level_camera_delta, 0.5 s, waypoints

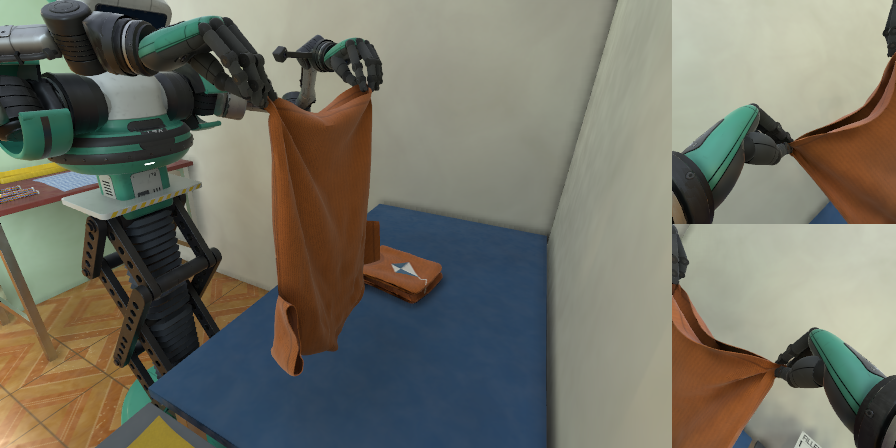R -94 32 465, 71 70 -5, 70 -71 -6, 0, tips 16 42 125, 22 54 127, 3 45 125, -12 47 122, -27 49 109. L 56 32 724, 42 71 -56, -41 70 59, 0, tips 15 -43 124, 22 -50 125, 5 -50 126, -12 -47 122, -28 -49 109. Base. Camera 585, 0 41 91, 100 -1 0

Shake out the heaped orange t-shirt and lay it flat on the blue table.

R500497508499500500500t507546470i496471485m502488492r500501500l500500500 L500499508499500500500t507455470i496527485m500515491r500499500l500500500 B499502500
